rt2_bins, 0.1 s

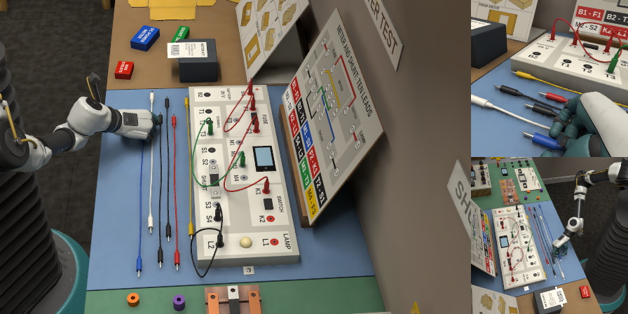R 287 -397 -1, 46 23 -86, 59 -80 11, 8, tips 17 31 106, 18 64 108, 6 43 74, -10 40 66, -22 40 59. Base. Camera -711 -1221 1131, 63 34 -69, 50 -87 3

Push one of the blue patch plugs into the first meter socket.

0 128 129 127 131 128 127 234 128 128 128 128 128 128 128 128 128 128 128 128 128 128 128 128 128 128
